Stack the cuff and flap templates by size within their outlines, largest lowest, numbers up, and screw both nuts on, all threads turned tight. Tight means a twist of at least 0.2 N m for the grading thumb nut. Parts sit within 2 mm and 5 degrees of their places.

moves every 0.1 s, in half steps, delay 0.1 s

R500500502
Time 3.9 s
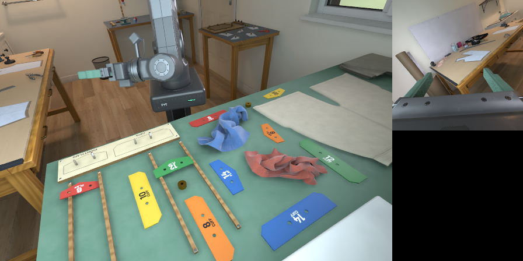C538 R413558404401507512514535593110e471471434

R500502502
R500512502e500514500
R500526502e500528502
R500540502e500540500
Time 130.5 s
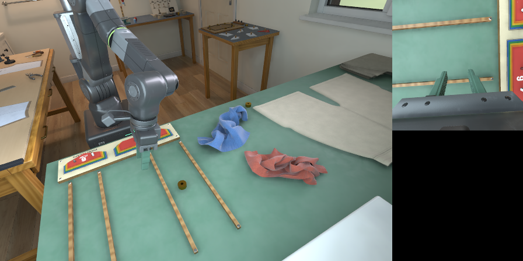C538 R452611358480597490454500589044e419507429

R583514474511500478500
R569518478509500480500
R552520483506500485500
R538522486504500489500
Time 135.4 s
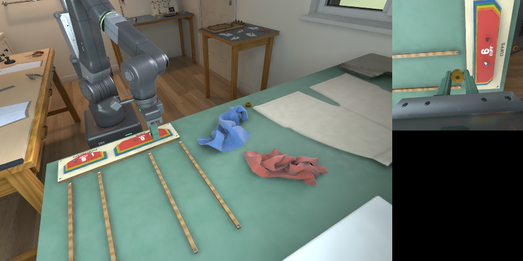C538 R453611391500600500453500588025e405496447

R468518552
R474518541
R482516527
R489512518
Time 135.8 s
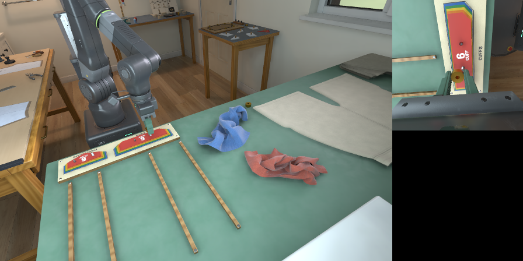C538 R445615403499600500454500589025e400494453

R493508509
R498502502
hold
hold
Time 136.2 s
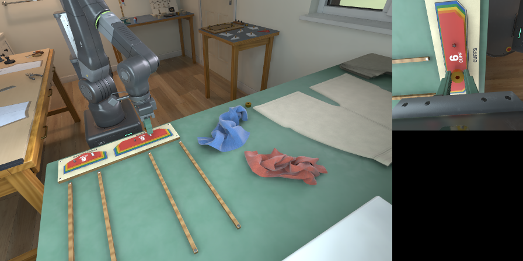C538 R444617406499600500454500589025e400493454

hold
hold
hold
R500500500
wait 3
R498500500500500498500
R500504500
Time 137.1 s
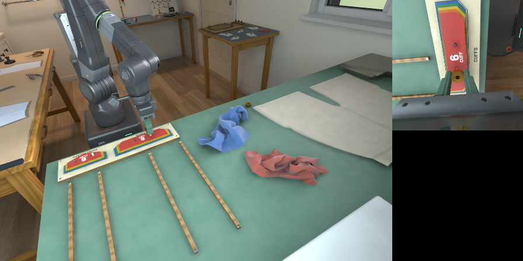C538 R444617406500600500454500589025e400494454

R500508500
R500510500
R498510500
R498510500
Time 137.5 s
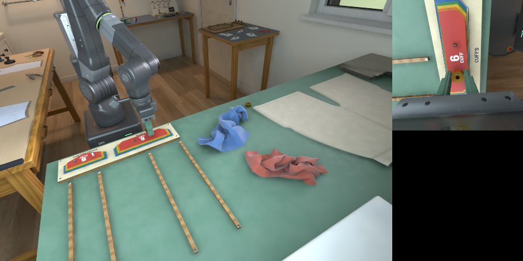C538 R445619405500600500454500589025e401494453

R498512500
R500512500
R500508500
R498498500
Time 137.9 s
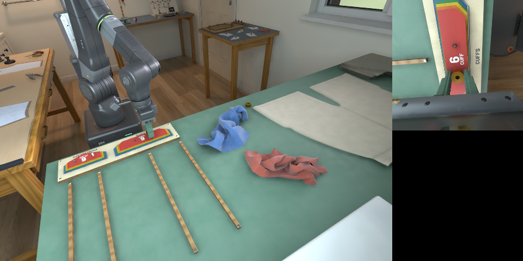C538 R444621405500600500454500589025e402494452

hold
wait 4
R500498500500544500500
R500500500500590500500
R500500500500606500500
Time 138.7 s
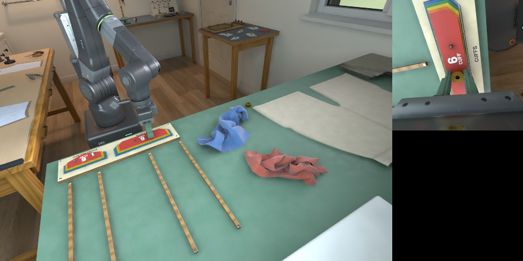C538 R444621405500600500475500597025e402494452

R498500500500606500500
R498500500500606500500
R498498500500606500490
R498498502500606500500
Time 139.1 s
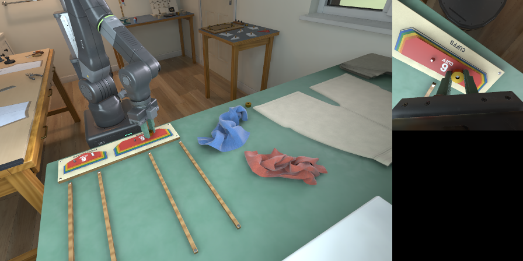C538 R444621405500600500551500586025e403494452

R498498502500608500500
R500498502500608500500
R500498502500606500500
R500498502500606498500
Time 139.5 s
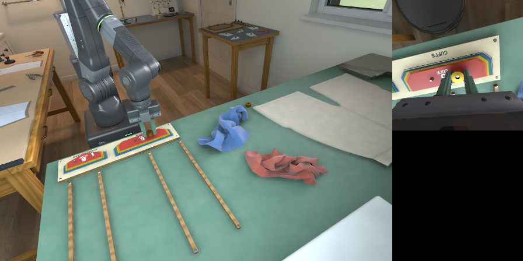C538 R444622405500600500597500523024e403494452

R500500502500606498500
R500500502500606500500
R500500502500608500500
R500498502500608498500
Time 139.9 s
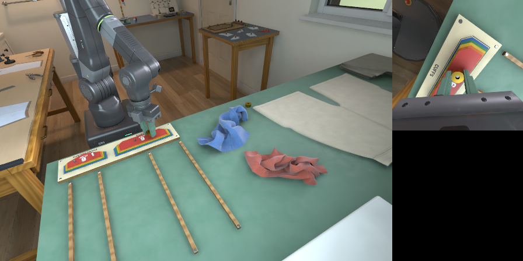C538 R444622405500600500585500447024e403494452

R500498502500606498500
R500498502500606500500
R500498502500606500500
R500498502500608498500
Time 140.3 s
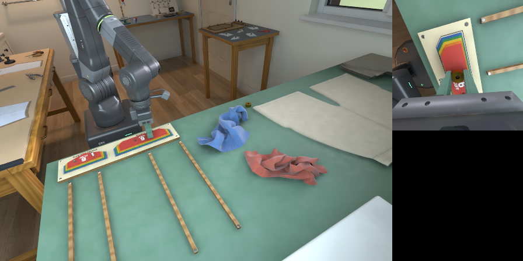C538 R444622405500600500521500402024e403494452

R500500502500600498512
R500500502500562500500
R500500500500522500500
hold
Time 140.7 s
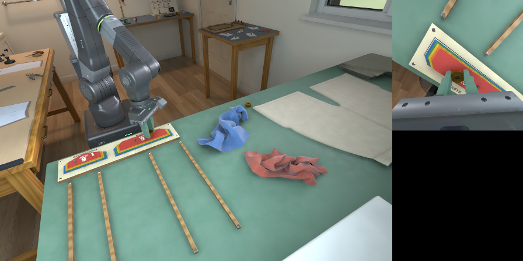C538 R444622405500600500464500407024e403494452

hold
hold
R500498502
hold
hold
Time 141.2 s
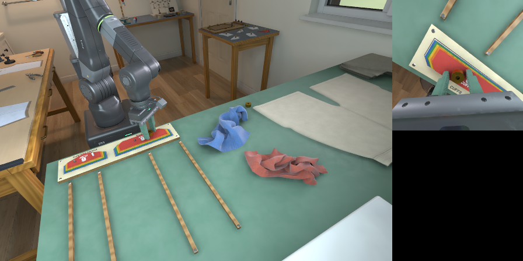C538 R444622406500600500464500407036e403494452

hold
R498500500500458500500
R498500500500414500500
R498498500500396500500
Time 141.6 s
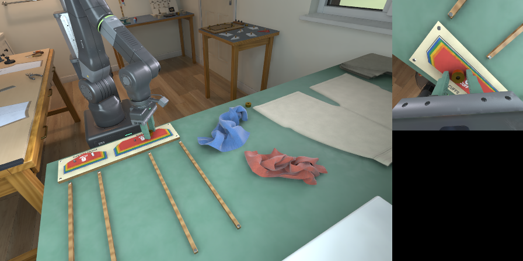C538 R444622406500600500485500401036e403494452

R498498500500394500500
R500498500500394500500
R500500500500396500500
R500500500500396500500
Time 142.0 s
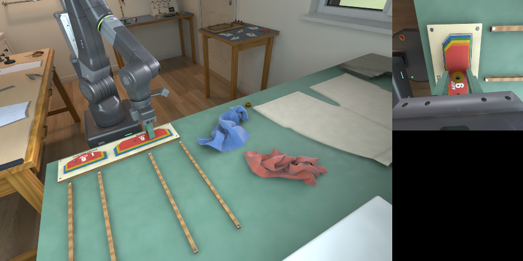C538 R445621406500600500559500420036e402494452

R498500500500396500500
R498498500500394500500
R498498500500394500500
R500498500500396500500
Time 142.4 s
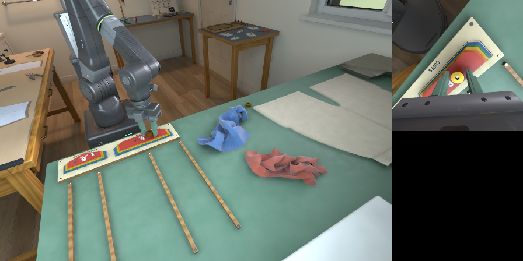C538 R444621406500600500599500485036e402494452

R500500500500396500500
R498500500500394500500
R498500500500394500500
R498498500500396500500
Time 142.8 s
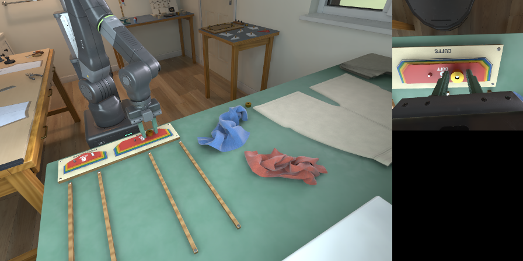C538 R444622405500600500580500559036e402494452

R500498500500396500500
R500498500500394500500
R498500500498394500500
R498500500498396500500
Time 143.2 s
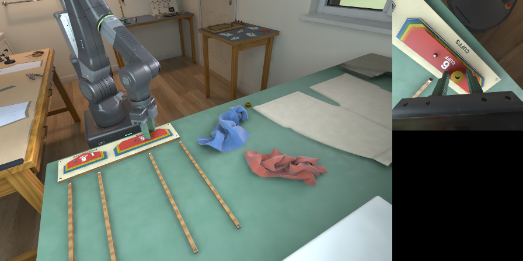C538 R445621405500600500515500599036e402494452

R498498500500396500500
R500498500500394500500
R500500500500394500500
R498500500500396500500
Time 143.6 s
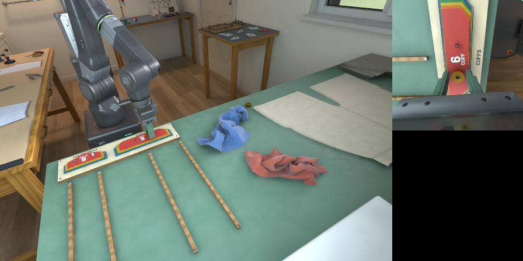C538 R445621405500600500441501580036e402494452

R498500500500396500500
R498498500500394500500
R500498502500394500500
R500498500500396500500
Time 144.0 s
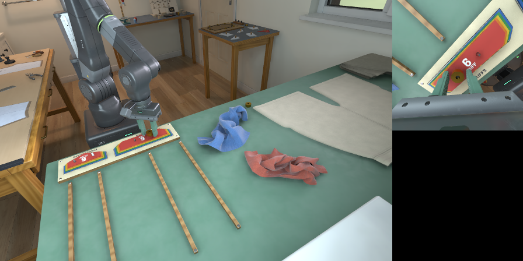C538 R444621405500600500401500515036e402494452

R498500500500402500500
R498500500500438500500
hold
hold
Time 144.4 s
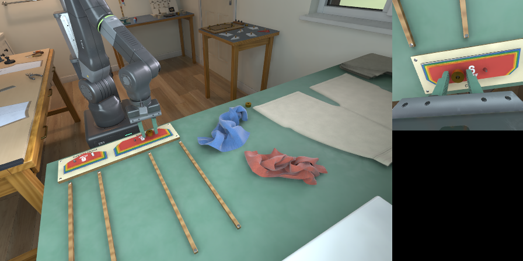C538 R444621405500600500409500459036e403494452

R498498500500500498481
hold
hold
R500500500
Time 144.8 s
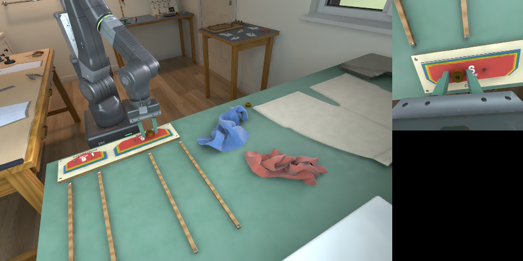C538 R444621405501600500409501459036e402494452

hold
hold
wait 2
R500500500500544500490
R500500500500588500500
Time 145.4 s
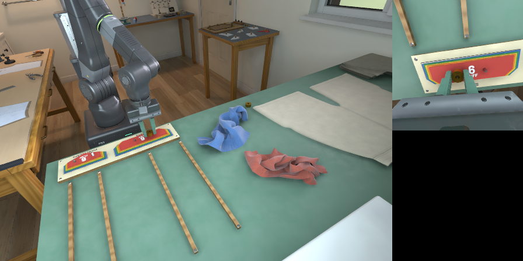C538 R444621405501600500407501463025e402494452

R500500500500604500500
R500500500500604500500
R500500500500604500500
R500500500500606500500
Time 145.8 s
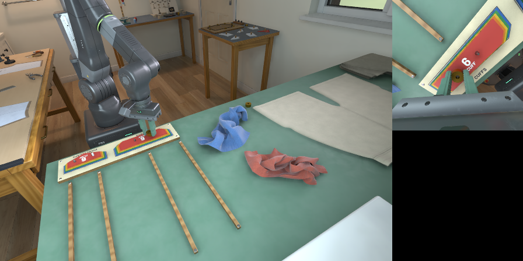C538 R444621405500600500407501538024e402494452

R500500500500606500500
R500500500500606500500
R500500500500606500500
R500500500500604498500
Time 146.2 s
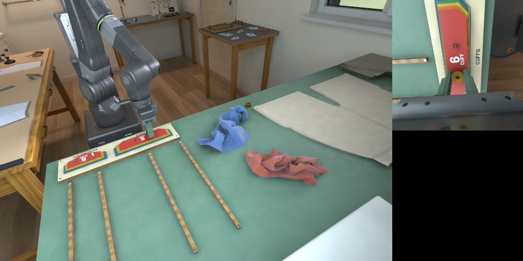C538 R444621405500600499462501592024e402494452

R500500500500604498500
R500500500502606500500
R500500500500606498500
R500500502500604498500
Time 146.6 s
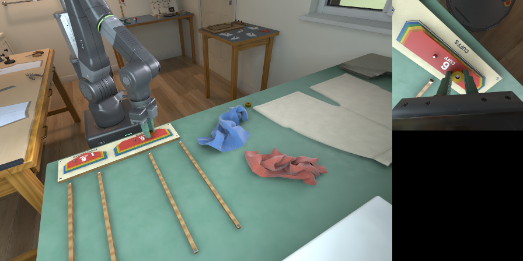C538 R444621405500600500538500592024e402494452

R500500502500604498500
R500500502500606498500
R500500502500606498500
R500500502500606498500
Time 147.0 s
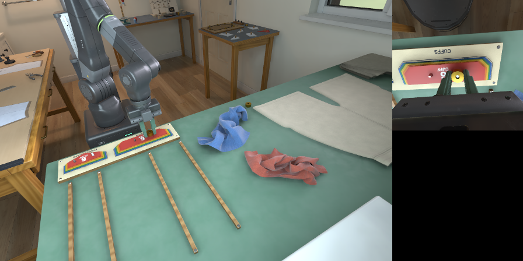C538 R444621405500600499592500539024e402494452

R500500502500606498500
R500500502500604498500
R500500502500604498500
R500500502500606498500
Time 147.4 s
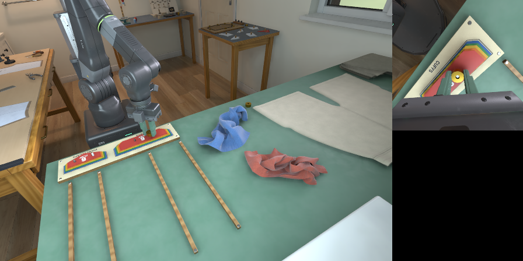C538 R444621405500600500593500462024e403494452

R500500502500606498500
R500500502500606498500
R500500502500606498500
R500500502500604498500
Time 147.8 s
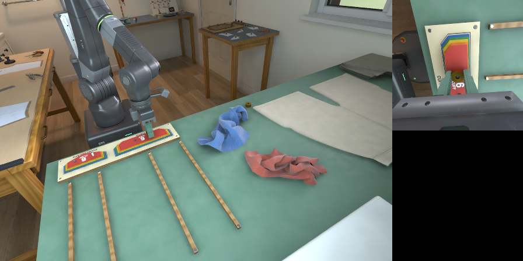C538 R444621405500600500538500408024e403494452

R500500502498604498500
R500500502498598498512
R500500500500562498500
R500500500500522500500
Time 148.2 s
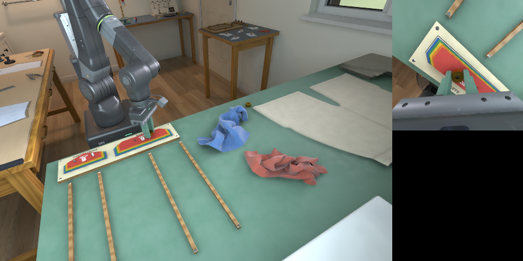C538 R444621405500600500468500405024e402494452

hold
hold
hold
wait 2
R498500502500458500500
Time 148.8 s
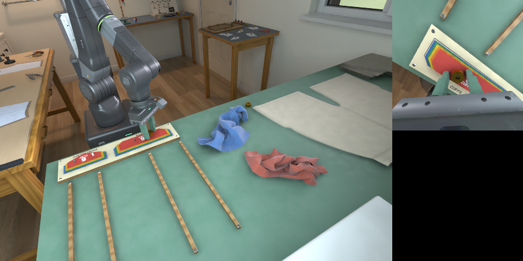C538 R444622405500600500464500407036e403495452

R500500502500414500500
R500498500500396498500
R498498500500394498500
R498498500500396500500
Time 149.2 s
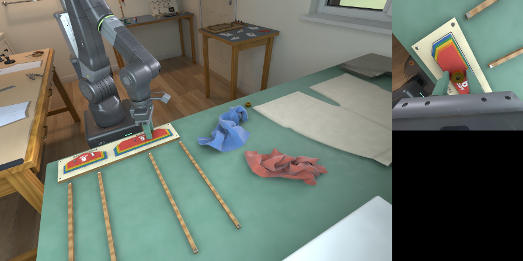C538 R445622406500600500514500401036e403494452

R498500500500396500500
R500500500500394500500
R498500500498394500500
R498498500498396500500
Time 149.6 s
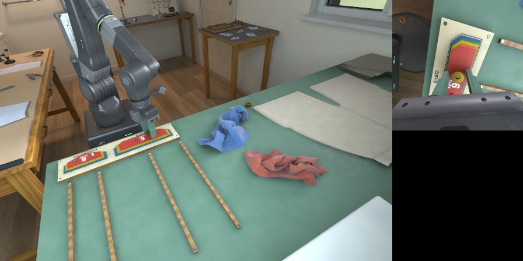C538 R444622405501600500580500440036e402494452

R498498500500396500500
R500498500500394500500
R500500500500394500500
R498500500500396500500
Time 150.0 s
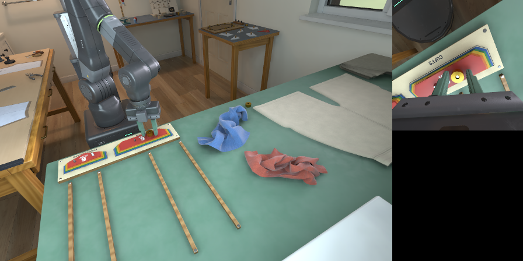C538 R444621405501600500599499514036e402494452

R498500500500396502500
R498498500498394500500
R500498500500394500500
R498498500500396500500
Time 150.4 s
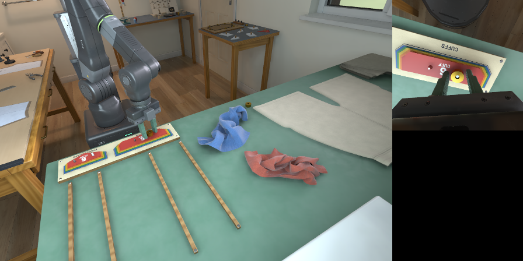C538 R444621405500600500560500580036e402494452

R500500500500396500500
R500500500500394500500
R500500500498394500500
R498498500498396500500
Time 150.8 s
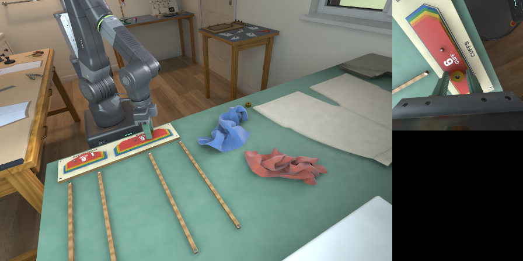C538 R445621405500600500486500599036e403494452

R498498502500396500500
R498500500500394500500
R498500500500394500500
R498498500500396500500
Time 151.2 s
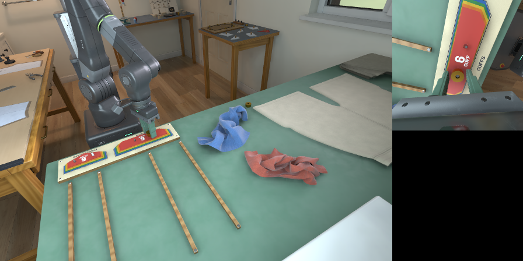C538 R444621405500600500420500560036e402494452

R500498500500396500500
R500500500500396500500
R500500500500402500500
R498498500500438500500
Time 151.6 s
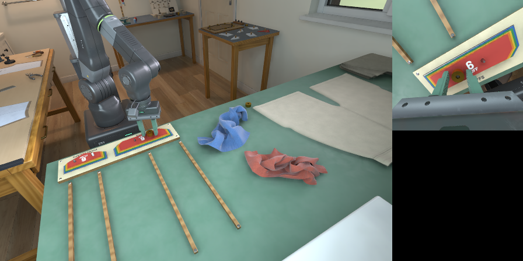C538 R444621405500600500401500486036e402494452

hold
R498500500500496500500
R500500500500500500481
hold
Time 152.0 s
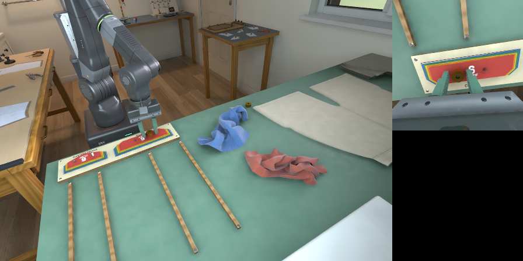C538 R444621405500600500409500459036e402494452

hold
hold
R498498502500500498500
hold
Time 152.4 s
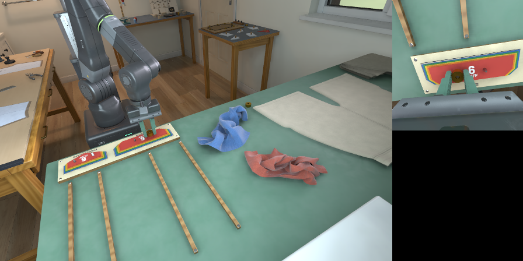C538 R444621405500600500408500460025e403494452

hold
R500498502500500500490
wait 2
R500500502500544500500
R500500502500588500500
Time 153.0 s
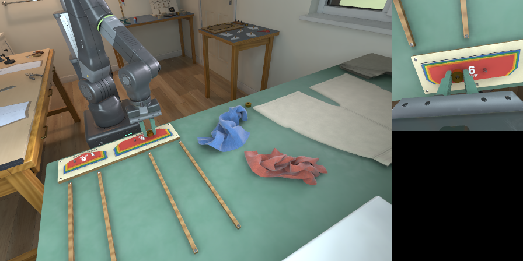C538 R444621405500600500407500463024e402494452

R500500502500604498500
R500500502500606498500
R500500502500606500500
R500500502500606498500
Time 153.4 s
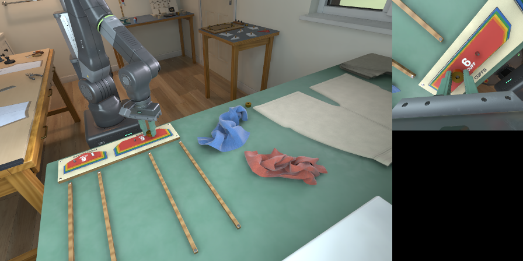C538 R444621405500600500407500537024e402494452

R500500502500606498500
R500500502500606498500
R500500502500608498500
R500500502500608498500
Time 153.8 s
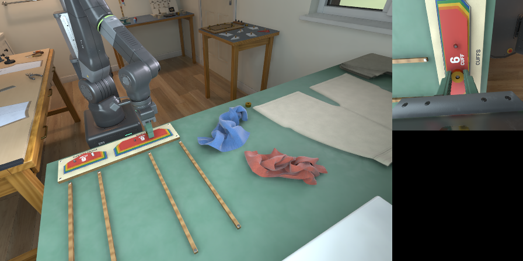C538 R444621405500600500460500592024e402494452

R500500502500606498500
R500500502500606498500
R500500502500606500500
R500500500500606500500
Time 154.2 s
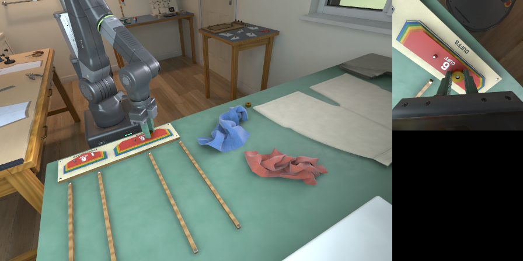C538 R444621405500600500537500593024e402494452

R500500500500606498500
R500500500500606498500
R500500500500606500500
R500500500500606500500
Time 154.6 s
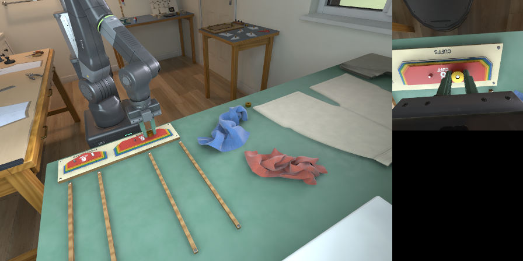C538 R444622405500600500592500539024e402494452

R500500500500606500500
R500500500500604500500
R500500500500604500500
R500500500500606500500
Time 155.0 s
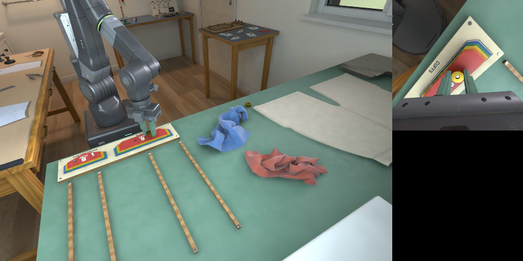C538 R444622405500600500593500463024e403494452

R500500500500606500500
R500500500500604500500
R500500500500604500500
R500500500500606500500
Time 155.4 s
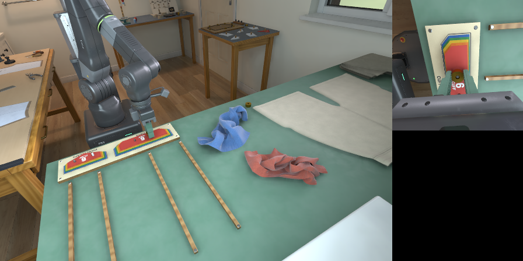C538 R444622405500600500539500408024e403494452

R500500500500606500500
R500500500500598500512
R500500500500562500500
hold
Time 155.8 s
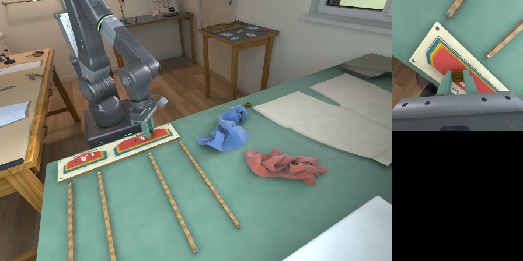C538 R444622405500600500468500405024e403495452

hold
hold
R498498502
hold
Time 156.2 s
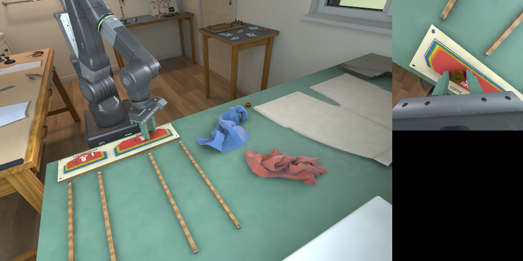C538 R445622405500600500465500406036e403495452

hold
hold
R498500500500458500500
R498500500500414500500
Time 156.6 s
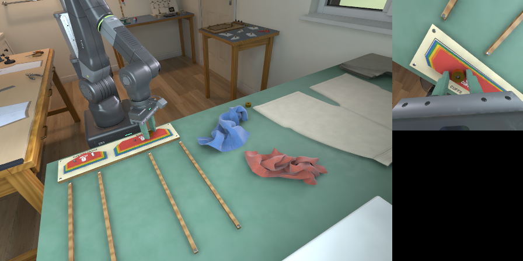C538 R445622406500600500468500405036e403494452

R498500500500396500500
R500498500500394500500
R500498500500394500500
R500498500500396500500
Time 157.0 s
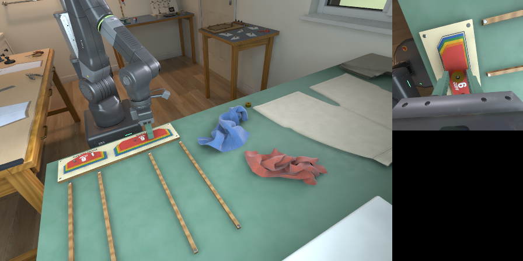C538 R445621406500600500543500410036e403494452

R498500500500396500500
R498500500500394500500
R498500500500394500500
R498498500500396500500
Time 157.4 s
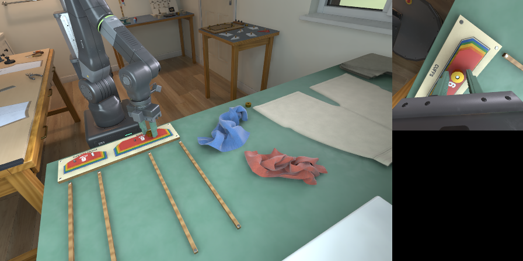C538 R444622406500600500594500467036e403494452

R498498500500396500500
R500498500500394500500
R500500500500394500500
R498500500500396500500
